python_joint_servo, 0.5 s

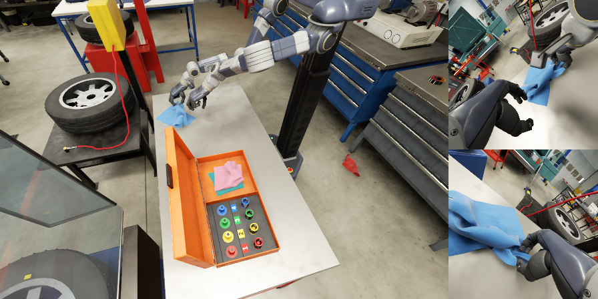R joints -12 41 13 42 -12 -44 5, 679 -137 13, 2 0 -100, 100 0 2, 19, tips 17 37 121, 23 71 124, 6 71 123, -10 40 61, -21 40 56. L joints 14 87 -124 79 45 -46 92, 580 40 105, 4 -1 -100, -100 9 -4, 41, tips 15 -19 124, 24 -75 125, 7 -75 125, -10 -40 66, -21 -39 60. Torso joints 679. Base. Camera 660 937 817, -15 -62 -77, -97 25 -1
right.servo_j([-0.215, 0.720, 0.234, 0.727, -0.207, -0.765, 0.083])
right.gripper.move(0.019)
right.move_thumb(0.017, 0.037, 0.121)
right.move_index(0.023, 0.071, 0.124)
right.move_middle(0.006, 0.071, 0.123)
right.move_ring(-0.010, 0.040, 0.061)
right.move_little(-0.021, 0.040, 0.056)
left.servo_j([0.243, 1.525, -2.161, 1.373, 0.784, -0.796, 1.602])
left.gripper.move(0.041)
left.move_thumb(0.015, -0.019, 0.124)
left.move_index(0.024, -0.075, 0.125)
left.move_middle(0.007, -0.075, 0.125)
left.move_ring(-0.010, -0.040, 0.066)
left.move_little(-0.021, -0.039, 0.060)
torso.move(0.679)
base.move(0.000, 0.000, 0.000)

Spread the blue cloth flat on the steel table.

right.servo_j([-0.213, 0.721, 0.234, 0.712, -0.209, -0.763, 0.084])
right.gripper.move(0.058)
right.move_thumb(0.015, 0.007, 0.124)
right.move_index(0.024, 0.081, 0.126)
right.move_middle(0.006, 0.082, 0.126)
right.move_ring(-0.010, 0.040, 0.065)
right.move_little(-0.021, 0.039, 0.059)
left.servo_j([0.242, 1.524, -2.161, 1.370, 0.786, -0.795, 1.600])
left.move_index(0.024, -0.074, 0.125)
left.move_middle(0.007, -0.074, 0.125)
